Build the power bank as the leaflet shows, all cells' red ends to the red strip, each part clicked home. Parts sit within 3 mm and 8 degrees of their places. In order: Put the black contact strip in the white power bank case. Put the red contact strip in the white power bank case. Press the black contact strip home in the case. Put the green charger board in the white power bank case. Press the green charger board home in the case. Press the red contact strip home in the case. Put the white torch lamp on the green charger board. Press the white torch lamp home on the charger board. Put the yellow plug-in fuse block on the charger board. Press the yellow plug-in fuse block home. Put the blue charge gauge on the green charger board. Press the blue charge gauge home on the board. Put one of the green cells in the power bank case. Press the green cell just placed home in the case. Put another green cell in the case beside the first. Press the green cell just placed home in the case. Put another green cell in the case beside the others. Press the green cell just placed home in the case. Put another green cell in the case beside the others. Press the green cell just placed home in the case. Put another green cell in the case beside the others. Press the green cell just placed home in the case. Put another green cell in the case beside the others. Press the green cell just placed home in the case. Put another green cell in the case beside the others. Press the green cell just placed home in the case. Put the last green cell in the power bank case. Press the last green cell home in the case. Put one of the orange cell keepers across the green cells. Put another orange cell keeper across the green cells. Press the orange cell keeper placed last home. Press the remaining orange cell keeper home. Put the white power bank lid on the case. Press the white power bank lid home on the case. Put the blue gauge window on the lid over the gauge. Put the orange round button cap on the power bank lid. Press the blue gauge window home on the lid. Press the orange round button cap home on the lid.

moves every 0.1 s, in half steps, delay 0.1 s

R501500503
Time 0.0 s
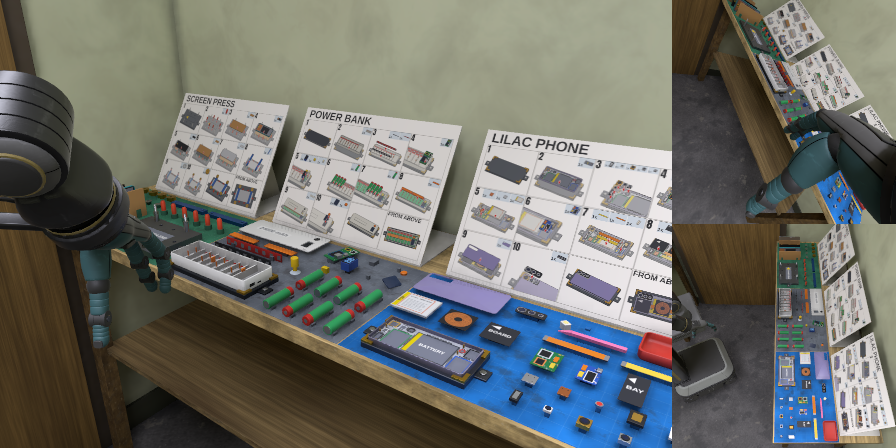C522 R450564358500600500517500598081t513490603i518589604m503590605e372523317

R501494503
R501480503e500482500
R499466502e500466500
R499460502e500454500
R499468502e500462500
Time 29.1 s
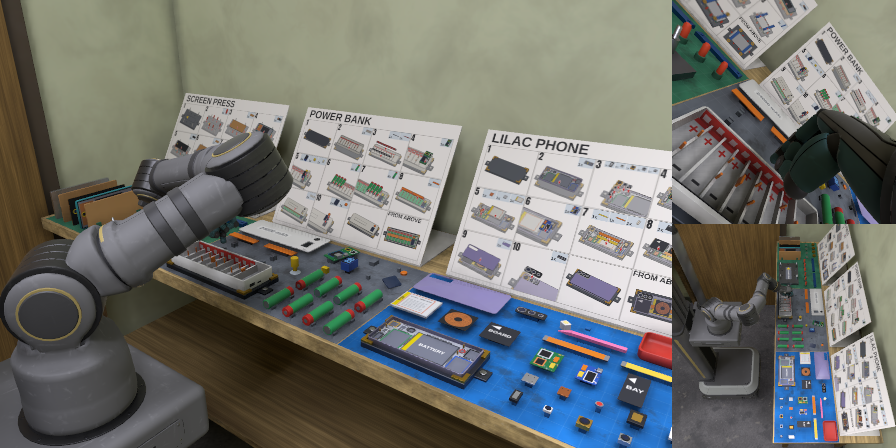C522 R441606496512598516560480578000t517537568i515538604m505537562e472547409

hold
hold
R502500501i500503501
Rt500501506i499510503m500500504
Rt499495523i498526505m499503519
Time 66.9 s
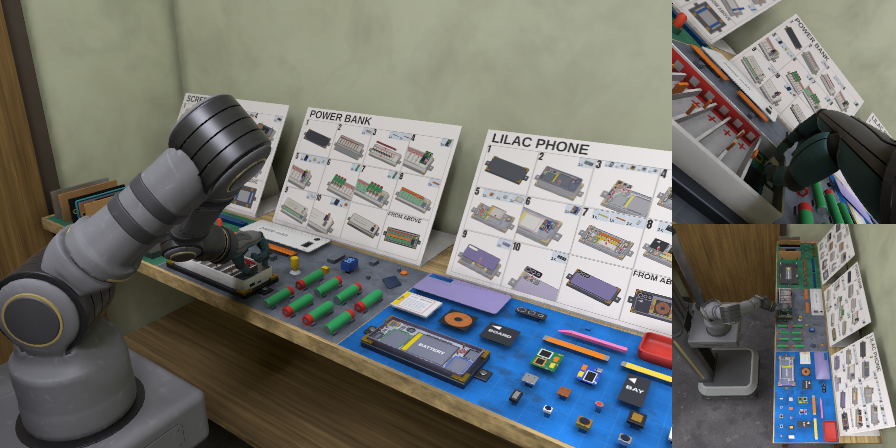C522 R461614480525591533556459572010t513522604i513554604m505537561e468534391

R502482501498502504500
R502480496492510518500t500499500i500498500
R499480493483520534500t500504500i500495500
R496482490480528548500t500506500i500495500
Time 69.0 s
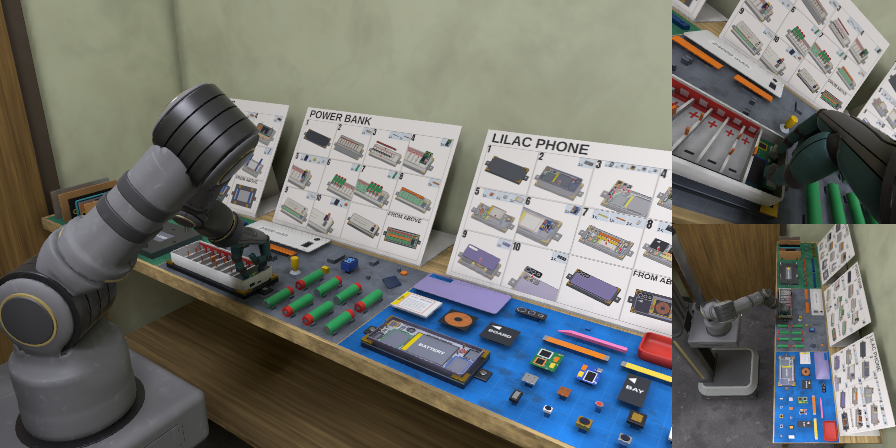C522 R458614476497598518578491562010t512523605i513555605m505537562e465530387

R508502506
R505496504i499503501
R503488503
R500476500
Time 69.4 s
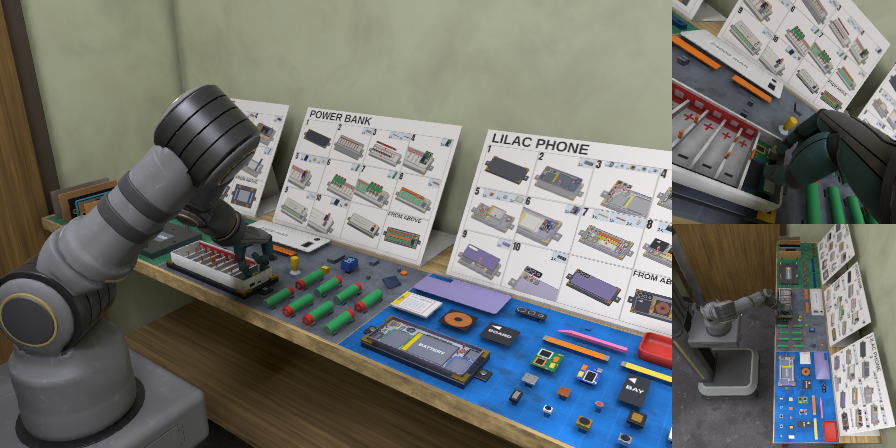C522 R459614477497598518578491562010t512523605i513554605m505537562e466530387

R498466499
R499472497i500499499
hold
hold
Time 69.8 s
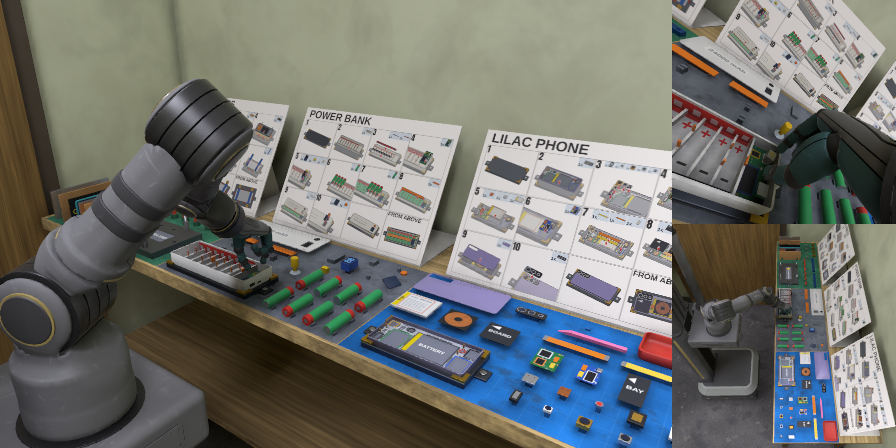C522 R459609477497598518578491562011t513523605i512556606m505537562e464529385

hold
R500500500
hold
R499504502500514500500
R496514505499538502500
R495520507500554500500
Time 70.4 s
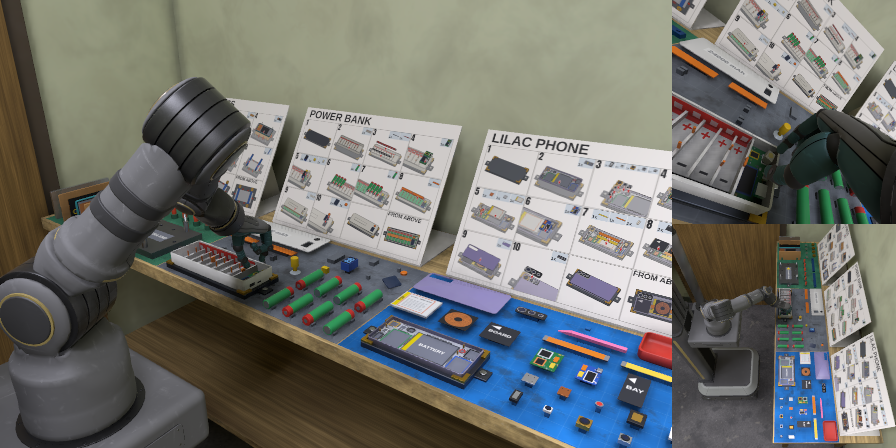C522 R459609477497598518579491561010t513523605i513555605m505537562e464528385

R494522508500554500500
R496518505501540498500
R499516502500522500500
R500510500
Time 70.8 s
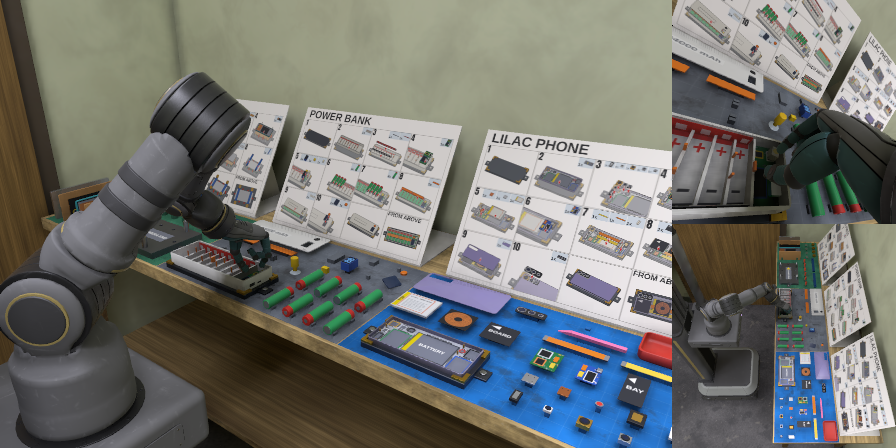C522 R458612478502598518593492536010t512523605i513555605m505537562e462528397

R502506501
R501502498500494500500
R503500497500482500500e509502480
R504500495500470500500
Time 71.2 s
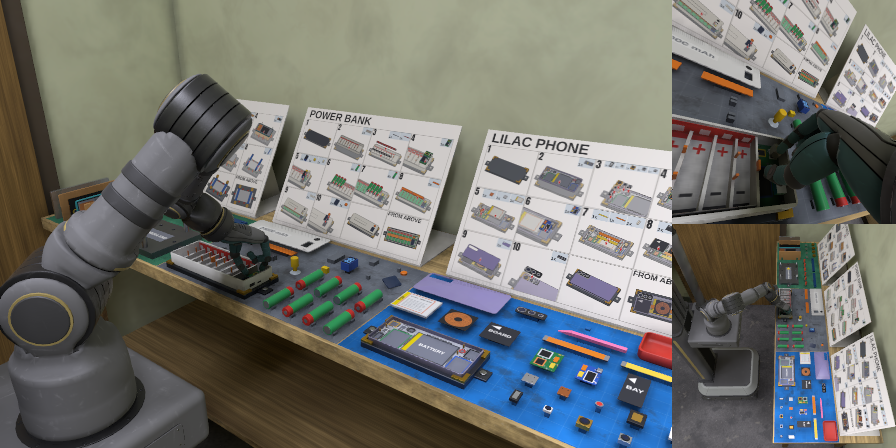C522 R458614478502598518594492533010t512523605i513555605m505537562e462529398

R506500496500464500500
R504500495500462500500i500501501
R504500495500462500500
R504500495500468500500
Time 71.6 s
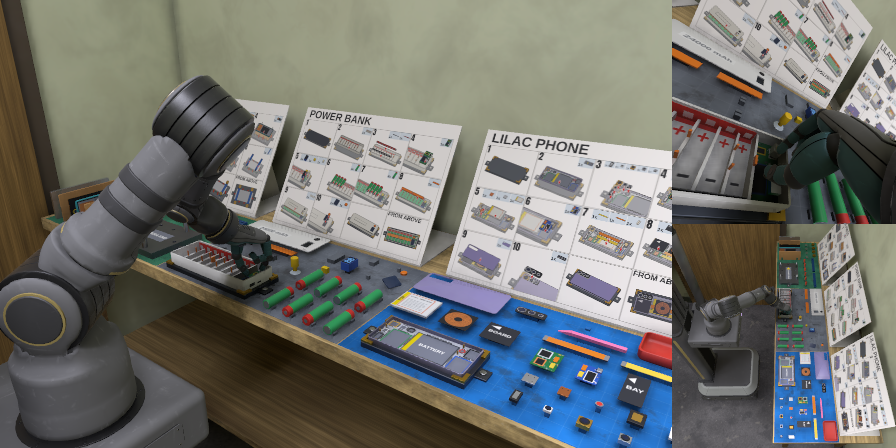C522 R458614478499598518586492550010t513523605i513555605m505537562e464529392

R503502497500480500500i500501500
R503500499
R502496501
R502490501
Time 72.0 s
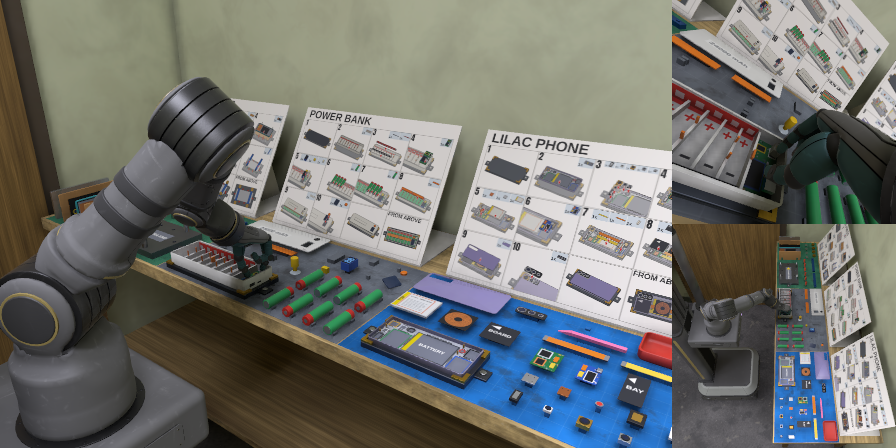C522 R459614477497598518578491562011t512523605i513556606m505537562e464529388

R502486501
R500482500i500499500
R500476500
R501478498
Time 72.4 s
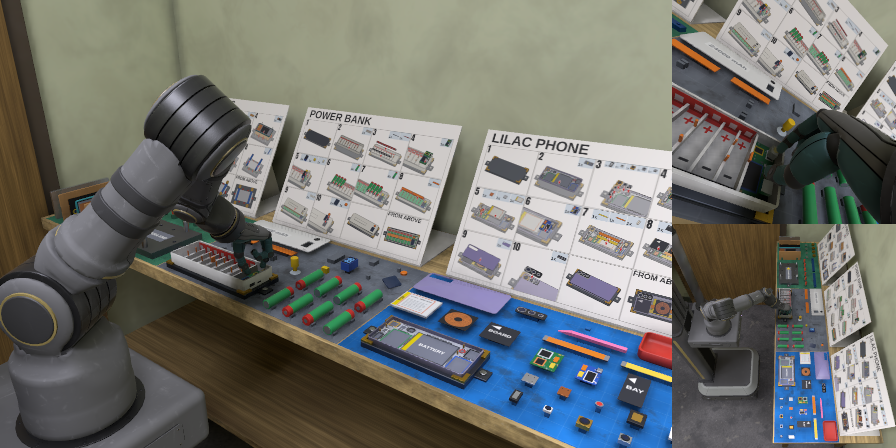C522 R459612477497598518578491562011t512523605i513556606m505537562e463528387

R500484500
hold
hold
hold
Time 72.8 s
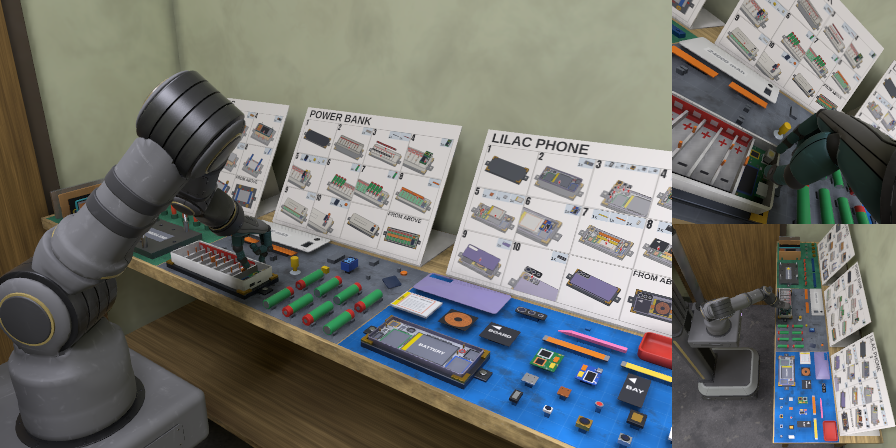C522 R459609477497598518578491562011t512523605i513555606m505537562e462527385

R501510503500522500500
R498520506500544500500
R495522507500548500500
R496518505500538500500
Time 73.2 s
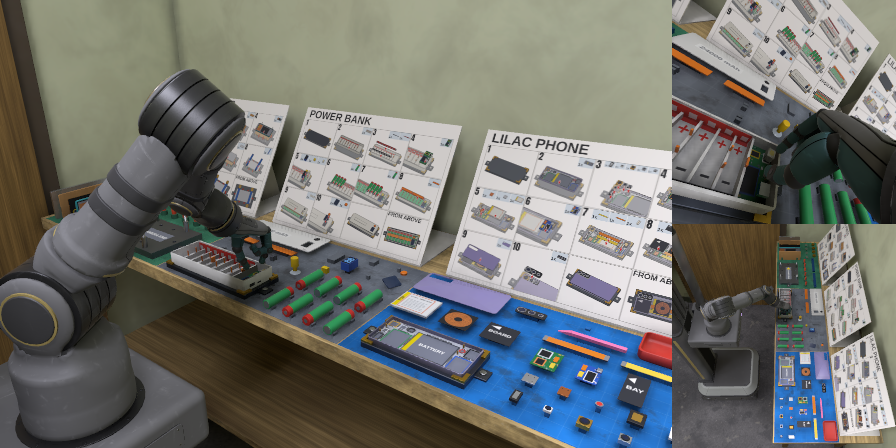C522 R459610477498598518584492553011t512523605i513555606m505537562e462527389

R499516502500522500500
R500512500
R500508500
R502504501500498500500
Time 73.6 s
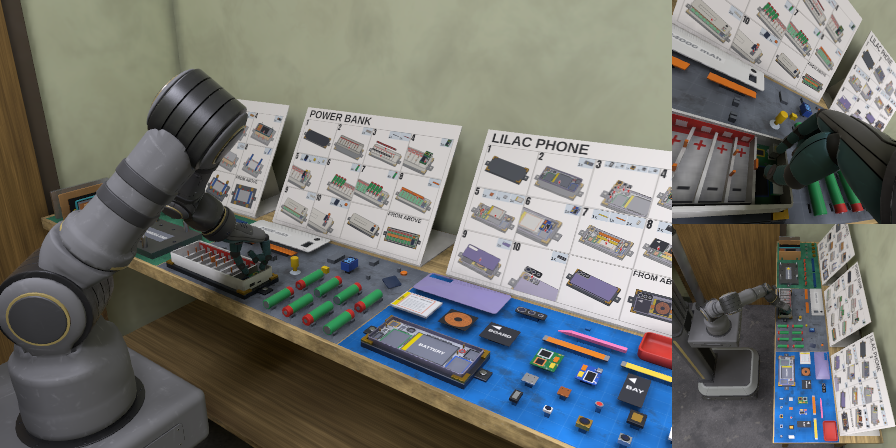C522 R458613478501598518592492538011t512523605i513555606m505537562e461528396

R503502499500484500500e509504484
R504502495500470500500
R505502493500458500500
R507502494500456500500i500501500
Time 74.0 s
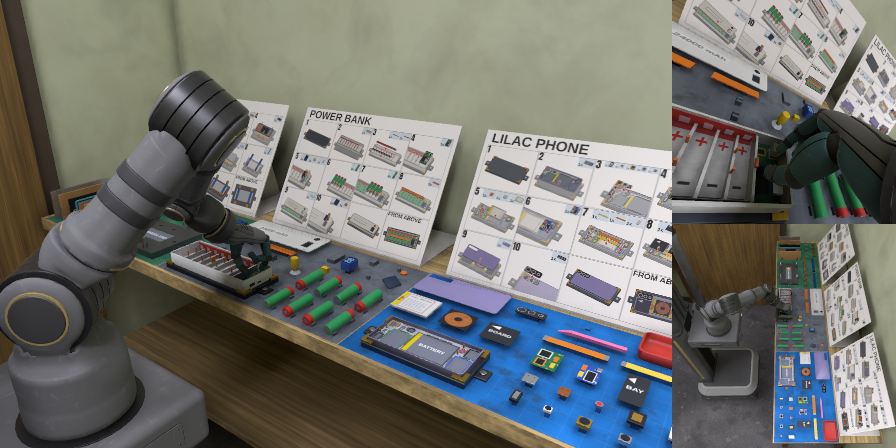C522 R458614478501598518589491544010t512523605i513555606m505537562e462528395

R504502495499466502500
R503500497
R503496499
R502494501500498500500i499501500
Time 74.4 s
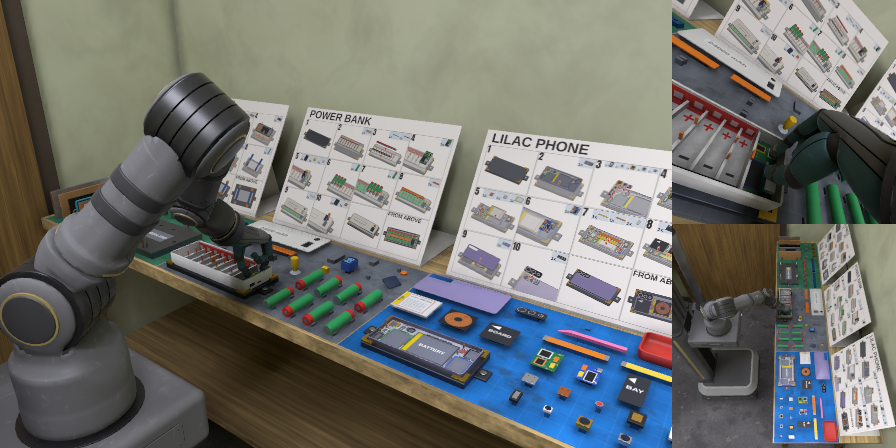C522 R459614477497598518579492561011t512523605i513555605m505537562e463528388

R502488501
R500484500
R500478500
R500476500
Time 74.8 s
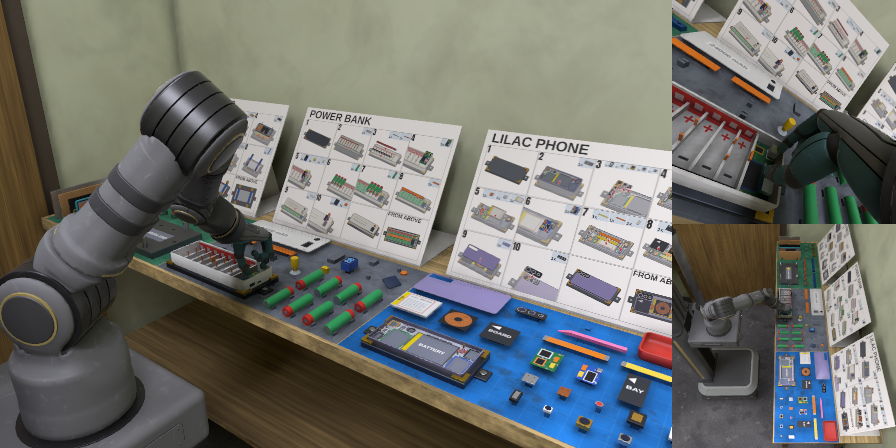C522 R459612477497598517578492562011t512523605i512556605m505537562e462527387

R502480501
hold
hold
hold
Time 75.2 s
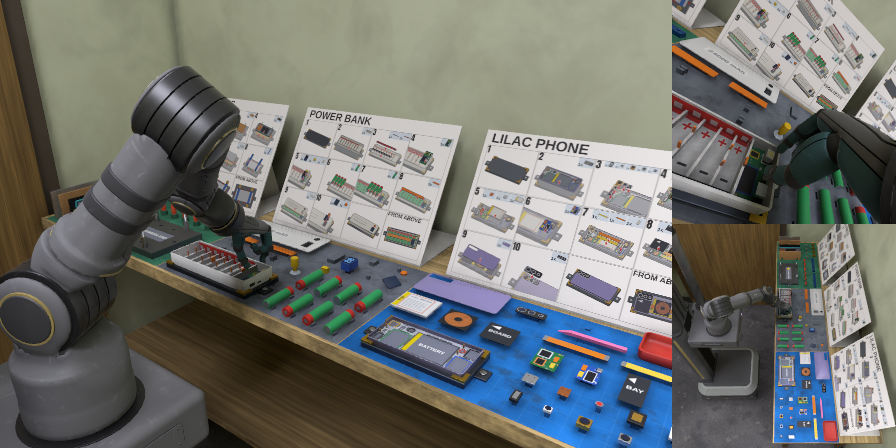C522 R459609477497598518578492562011t512523605i512556605m505537562e461526385

hold
R499510502500518500500
R497520503500534500500
R496524505500536500500
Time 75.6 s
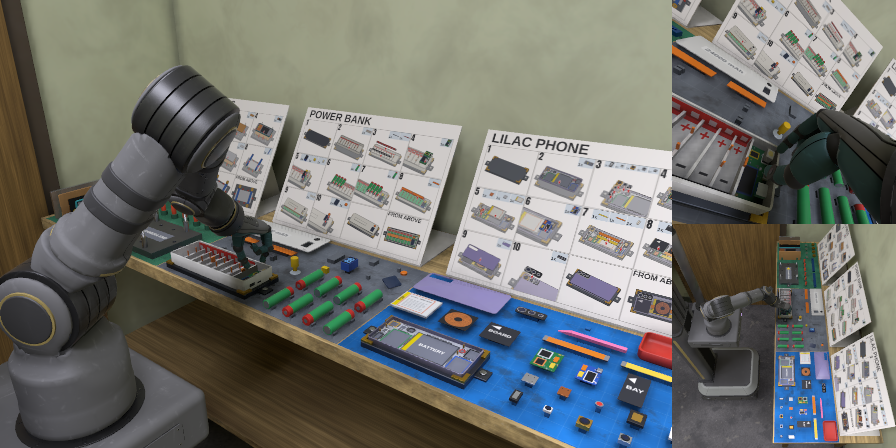C522 R459610477497598518581492558011t512523605i512556605m505537562e461526386

R498520504500528500500
R499516502
R500512500
hold
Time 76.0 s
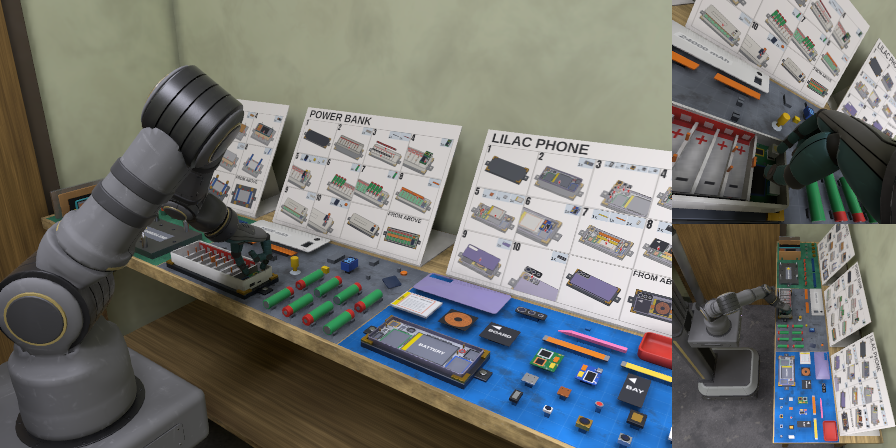C522 R458613478500598518589492545011t512523605i512556605m505537562e461526394

R502504501500498500500
R503502499500490500500
R503500497500478500500i500499500e509504473
R504500495500470500500
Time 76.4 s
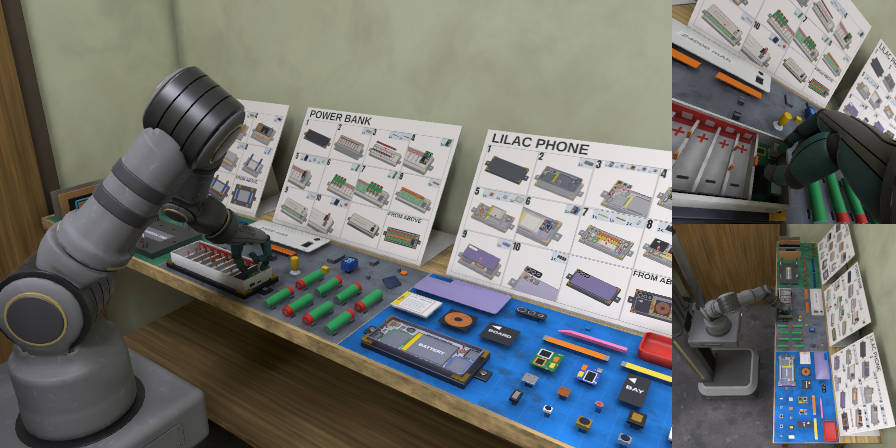C522 R458614478500598518588491548011t512523605i512556605m505537562e461527394

R504502495500468500500
R504508495500476500500
R502514496i500501500
R501520498
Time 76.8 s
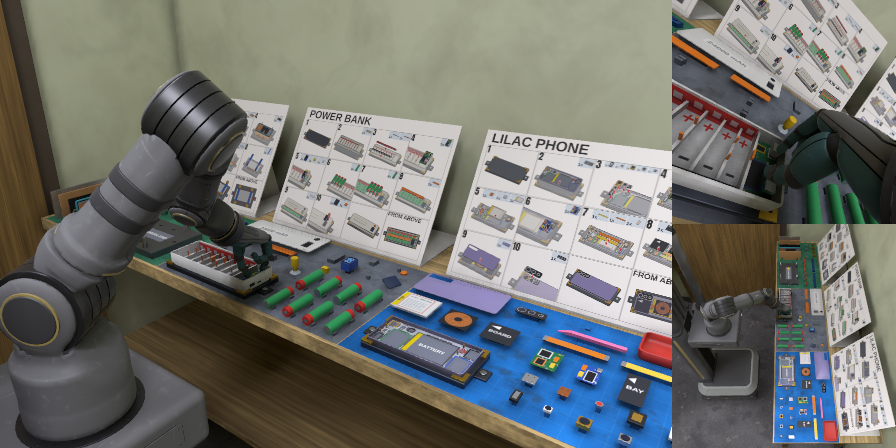C522 R459614477498598518579491561010t512523605i513555605m505537562e462527389

R499524497
R502524501
R502524501
R504524502
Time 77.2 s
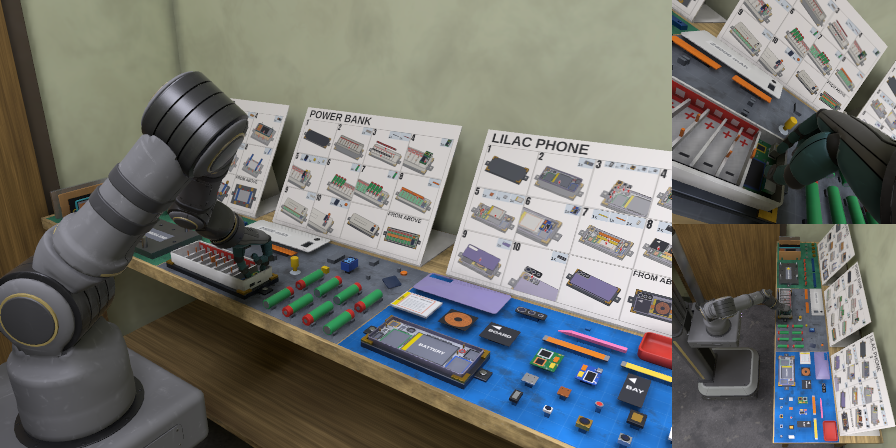C522 R459614477499598519578489562010t512523605i513555604m505537562e463527389

R502522501i500502502
R500508500i500503502
R498490499i500504502
R498476499
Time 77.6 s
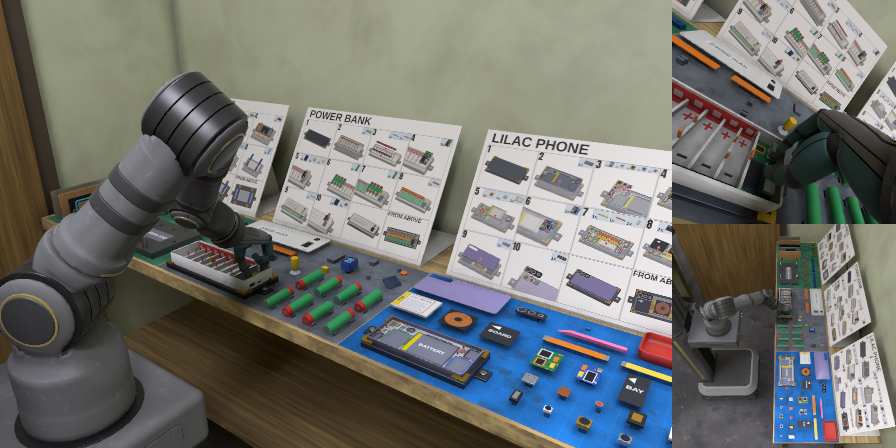C522 R459614477498598519578490562010t512523605i513554605m505537562e463528389

R500462500i499504502
R500466500i499500500
hold
R500494500i500498499
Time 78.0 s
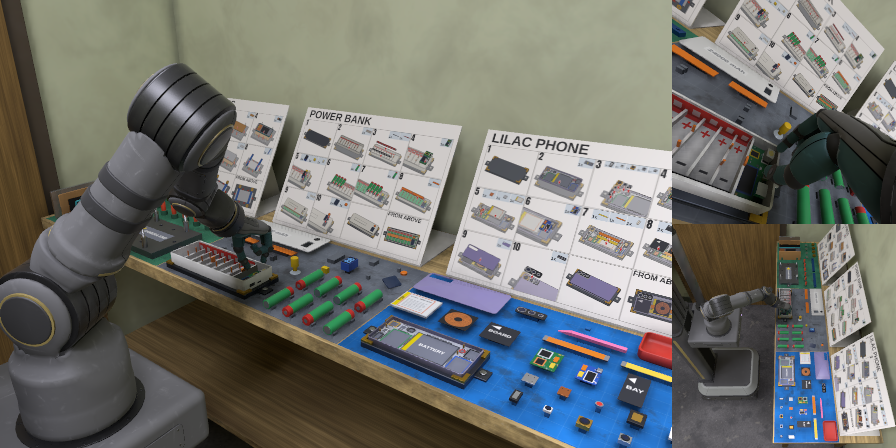C522 R459609477497598518578491562011t512523605i512557606m505537562e460525386

hold
hold
R502510501
R504520502
R504526502
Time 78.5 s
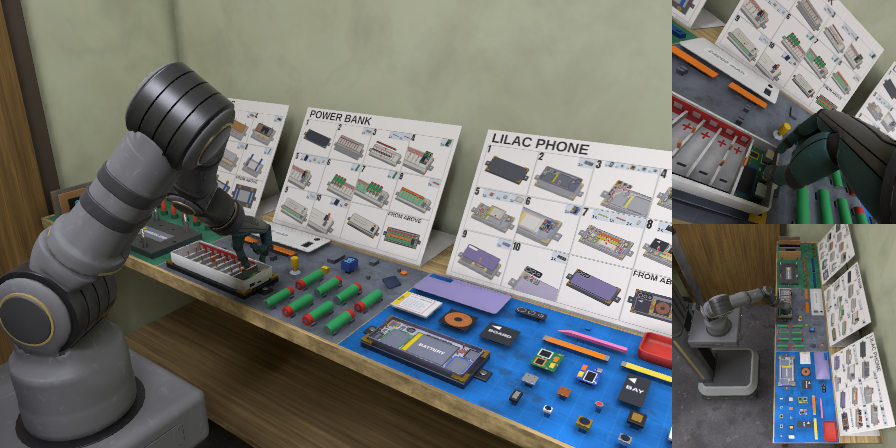C522 R459609477497598518578491562011t512523605i513556606m505537562e460525386

R504524502
R504520502
R502514501
R499508497
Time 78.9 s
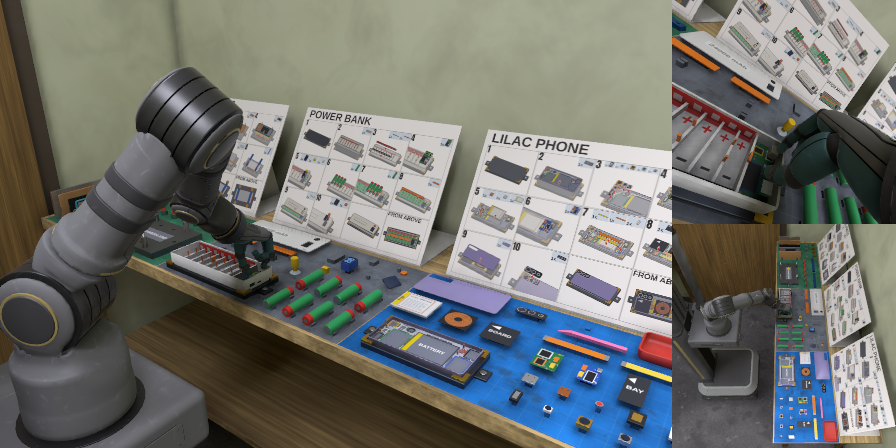C522 R459613477497598517578491562011t512523605i513556606m505537562e461526388

R495504496
R492502492
R492502492
R493496495i500497499
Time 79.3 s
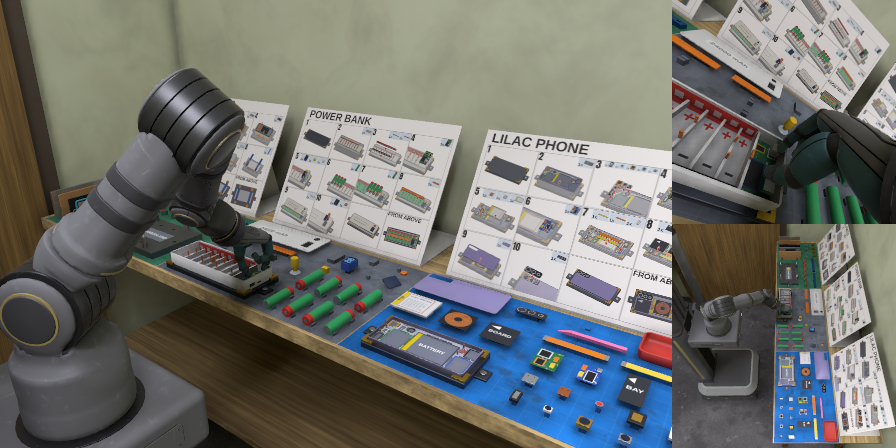C522 R459614477497598518578491562012t512523605i512558606m505537562e462527388

R498488499
R503478503
R508470506
R507474505i500501500
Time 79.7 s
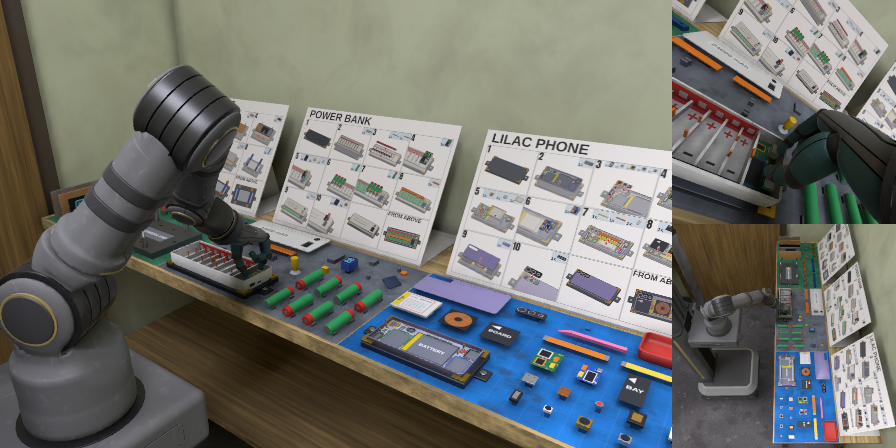C522 R458612476497598517578491562010t512523605i513555605m505537562e461526387

hold
hold
hold
hold
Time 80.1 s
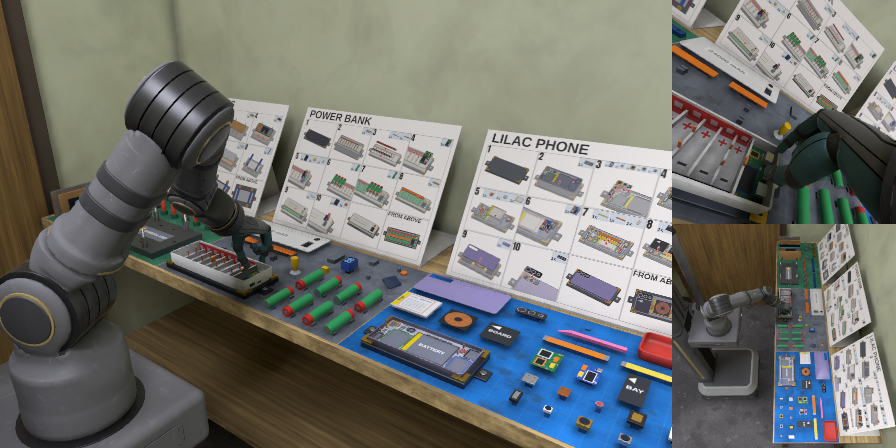C522 R459609477497598518578491562011t512523605i513556605m505537562e459525386

R501510498
R499520497
R497524497
R497522497
R499518497
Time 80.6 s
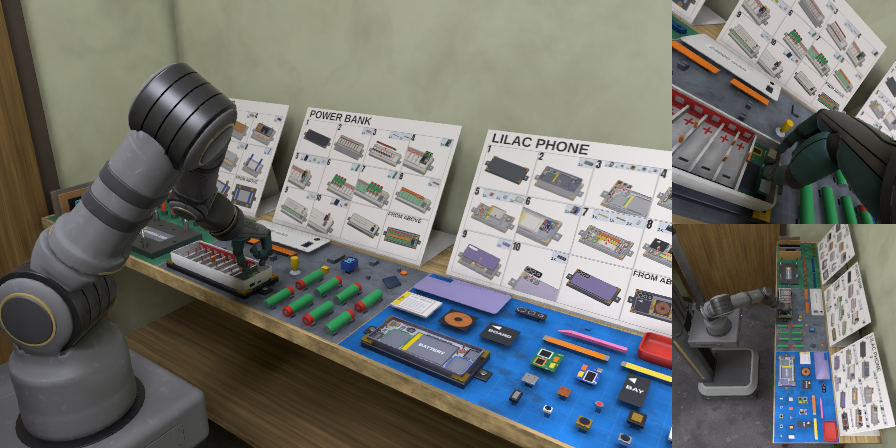C522 R459611477497598517578491562011t512523605i513556605m505537562e460525387

R500512500
R504508502
R505504504
R505502504
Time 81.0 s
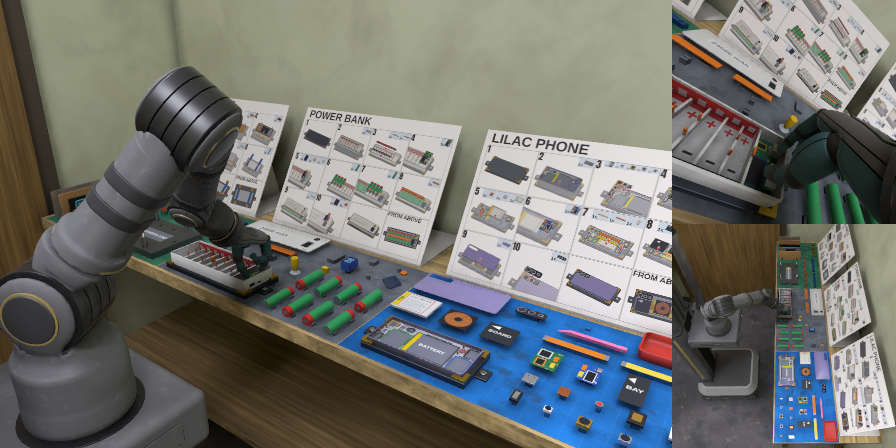C522 R458614476497598518578491562011t512523605i513555605m505537562e461526388

R507500505i500501501
R505494504
R504488502i499502501
R500476500
